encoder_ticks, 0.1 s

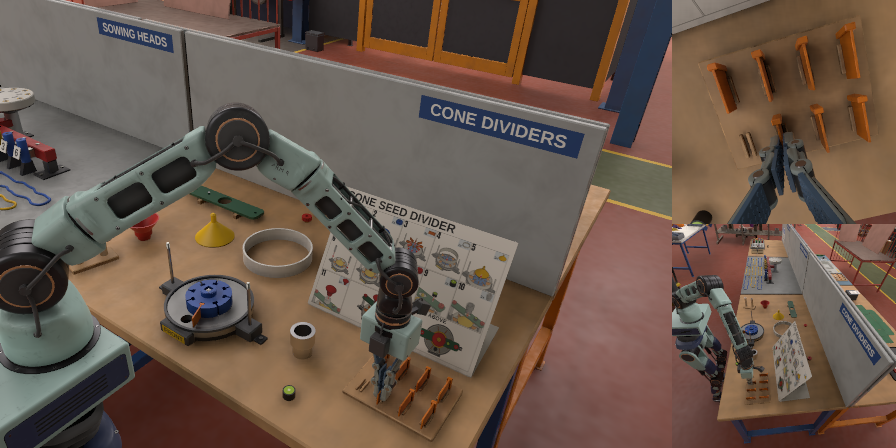R joints 35 55 -17 84 21 44 -60, 422 -413 889, 0 0 -100, 0 -100 0, 2. Torso joints 449. Base. Camera -275 -724 1714, 72 46 -52, 56 -83 5
2448,2677,1853,3007,2282,2544,1362,2,449,0,0,2048

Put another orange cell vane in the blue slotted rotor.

2446,2663,1850,3013,2278,2552,1364,0,449,0,0,2048
